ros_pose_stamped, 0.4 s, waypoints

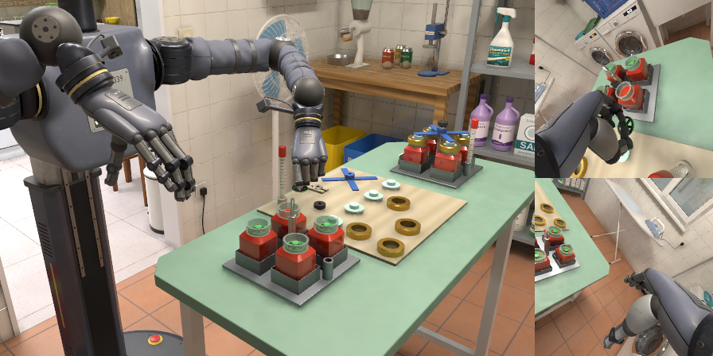R 489 -225 286, 1 0 -100, 94 34 0, 96, tips 15 -12 123, 21 106 124, 4 106 125, -13 107 122, -28 104 102. L 459 220 102, 0 0 -100, -54 84 0, 2, tips 17 -34 106, 19 -58 108, 7 -44 64, -10 -41 57, -22 -41 52. Base. Camera 990 -634 557, -54 74 -39, 81 59 -1
right_pose: {position: {x: 0.4893, y: -0.2248, z: 0.2863}, orientation: {x: 0.575, y: 0.818, z: 0.001, w: 0.003}}
right_gripper: {position: 0.0960}
right_thumb: {thumb_x: 0.0149, thumb_y: -0.0120, thumb_z: 0.1231}
right_index: {index_x: 0.0211, index_y: 0.1056, index_z: 0.1242}
right_middle: {middle_x: 0.0039, middle_y: 0.1063, middle_z: 0.1253}
right_ring: {ring_x: -0.0125, ring_y: 0.1067, ring_z: 0.1216}
right_little: {little_x: -0.0282, little_y: 0.1044, little_z: 0.1022}
left_pose: {position: {x: 0.4594, y: 0.2200, z: 0.1017}, orientation: {x: -0.280, y: 0.960, z: -0.002, w: 0.001}}
left_gripper: {position: 0.0021}
left_thumb: {thumb_x: 0.0175, thumb_y: -0.0337, thumb_z: 0.1062}
left_index: {index_x: 0.0189, index_y: -0.0579, index_z: 0.1080}
left_middle: {middle_x: 0.0067, middle_y: -0.0438, middle_z: 0.0639}
left_ring: {ring_x: -0.0099, ring_y: -0.0415, ring_z: 0.0566}
left_little: {little_x: -0.0217, little_y: -0.0414, little_z: 0.0515}
base: {forward: 0.0000, left: 0.0000, turn_left: 0.000}

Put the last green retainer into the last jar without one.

right_pose: {position: {x: 0.4897, y: -0.2250, z: 0.2869}, orientation: {x: 0.575, y: 0.818, z: 0.001, w: 0.003}}
left_pose: {position: {x: 0.4837, y: 0.1470, z: 0.1131}, orientation: {x: -0.280, y: 0.960, z: -0.001, w: 0.000}}
left_gripper: {position: 0.0000}
left_thumb: {thumb_x: 0.0186, thumb_y: -0.0393, thumb_z: 0.1037}
left_index: {index_x: 0.0197, index_y: -0.0521, index_z: 0.1052}
left_middle: {middle_x: 0.0067, middle_y: -0.0442, middle_z: 0.0632}
left_ring: {ring_x: -0.0103, ring_y: -0.0428, ring_z: 0.0556}
left_little: {little_x: -0.0214, little_y: -0.0417, little_z: 0.0507}
base: {forward: 0.0000, left: 0.0000, turn_left: 0.001}
